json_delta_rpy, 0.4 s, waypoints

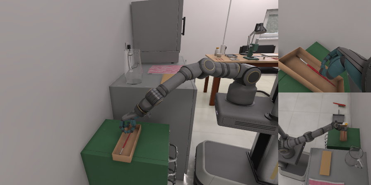R 581 445 67, 7 22 -97, 98 15 11, 0, tips 14 32 93, 16 43 96, 5 38 54. Camera 301 907 500, 37 -84 -40, -92 -38 -5

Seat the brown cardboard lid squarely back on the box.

{"arm": {"position": {"x": -24.1, "y": -116.5, "z": 108.9}, "rotation": {"roll": 0.0, "pitch": 1.4, "yaw": -0.1}, "thumb": {"thumb_x": 0.1, "thumb_y": 0.6, "thumb_z": -0.3}, "index": {"index_x": 0.0, "index_y": 1.7, "index_z": 2.3}, "middle": {"middle_x": 0.0, "middle_y": 0.0, "middle_z": -0.1}}}
